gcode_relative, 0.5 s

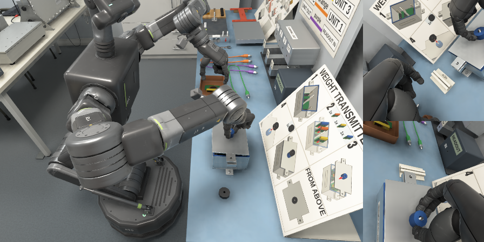R 490 -165 103, -4 -2 -100, 49 87 -4, 19, tips 15 28 124, 24 64 125, 6 62 126, -11 43 56, -22 41 51. L 428 26 173, 0 1 -100, -97 25 1, 43, tips 15 -7 124, 15 -86 126, 6 -44 74, -10 -40 66, -22 -39 59. Base. Camera 429 -681 669, -13 69 -71, 99 13 -6

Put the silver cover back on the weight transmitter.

T1 G91 G1 X-0.1 Y0.5 Z-12.1 A0.0 B0.0 C0.0 S4.6
T2 G91 G1 X0.0 Y-0.3 Z0.0 A0.0 B0.0 C0.0 S43.3
